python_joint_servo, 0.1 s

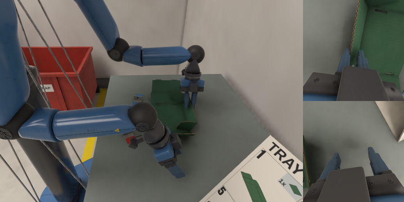R joints 4 -19 118 0 -69 0, 424 -241 47, 49 -4 -87, -7 -100 0, 70. L joints -14 19 79 15 -95 -79, 538 47 44, -2 -26 -97, -100 7 0, 20. Torso joints 769. Base. Camera 300 -562 544, 8 79 -61, 100 -9 3
right.servo_j([0.071, -0.338, 2.063, -0.002, -1.205, 0.004])
right.gripper.move(0.070)
left.servo_j([-0.236, 0.337, 1.372, 0.260, -1.661, -1.380])
left.gripper.move(0.020)
torso.move(0.769)
base.move(0.000, 0.000, 0.000)

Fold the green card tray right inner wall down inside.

right.servo_j([0.070, -0.335, 2.060, -0.003, -1.206, 0.005])
left.servo_j([-0.241, 0.305, 1.422, 0.253, -1.642, -1.381])
left.gripper.move(0.000)
